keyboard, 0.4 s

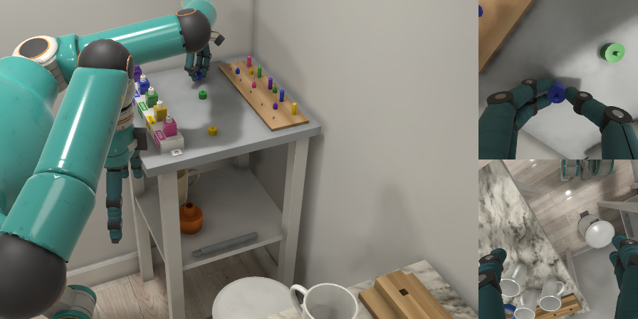R -170 606 692, 0 100 0, 0 0 100, 126, tips 0 -75 146, 12 74 147, -12 74 147. L -104 814 1482, 1 100 -1, -42 -1 -91, 14, tips 0 16 145, 12 -15 146, -12 -15 146. Base. Camera 847, 1 60 80, 100 -2 0

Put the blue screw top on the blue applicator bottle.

L> a52 r34 s41 q11 x14
